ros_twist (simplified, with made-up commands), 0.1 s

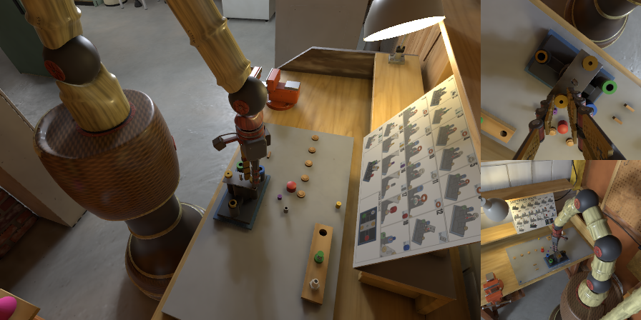R 395 -328 919, 0 0 -100, 3 100 0, 22. Base. Camera 244 -775 1522, 17 65 -74, 94 -34 -8

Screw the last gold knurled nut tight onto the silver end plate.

twist: {linear: {x: 0.000, y: 0.000, z: 0.000}, angular: {x: 0.00, y: 0.00, z: -1.97}}
gripper: {position: 0.013}
cmd_vel: {linear: {x: 0.000, y: 0.000}, angular: {z: 0.00}}
